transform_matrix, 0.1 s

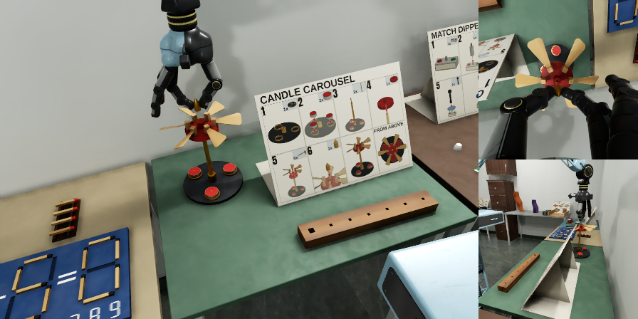R 684 422 282, 2 4 -100, 16 99 4, 9, tips 0 -18 175, 30 95 176, 0 15 178, -30 94 176. Camera -7 419 653, 76 -9 -64, -20 -97 -10
matrix: -0.987 0.162 0.017 0.684 0.163 0.986 0.039 0.422 -0.011 0.041 -0.999 0.282; gripper: 0.009; thumb: 0.000 -0.018 0.175; index: 0.030 0.095 0.176; middle: 0.000 0.015 0.178; ring: -0.030 0.094 0.176

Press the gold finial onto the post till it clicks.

matrix: -0.987 0.163 0.017 0.683 0.163 0.986 0.039 0.422 -0.011 0.041 -0.999 0.277; gripper: 0.000; thumb: 0.000 0.004 0.165; middle: 0.000 -0.018 0.161; ring: -0.030 0.095 0.176
